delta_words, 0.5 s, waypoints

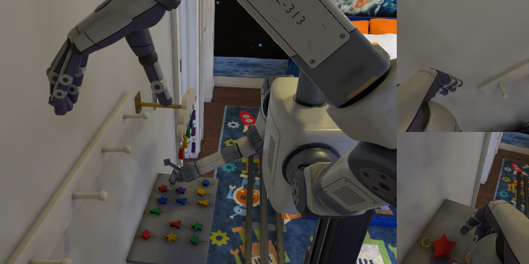R -133 1080 1264, -50 86 5, 9 0 100, 27, tips 15 17 124, 15 76 126, 6 44 74, -10 40 66, -21 39 59. L -100 199 395, 0 100 0, 100 0 -1, 96, tips 15 12 123, 21 -106 124, 4 -106 125, -13 -107 122, -28 -104 102. Base. Camera 1120, 0 53 85, 100 0 0

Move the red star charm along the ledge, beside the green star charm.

R left 19 down 23 away 1 tipaway 0 close 11t500506500i500490500m500500500r500500500l501500499 L right 0 B500500500
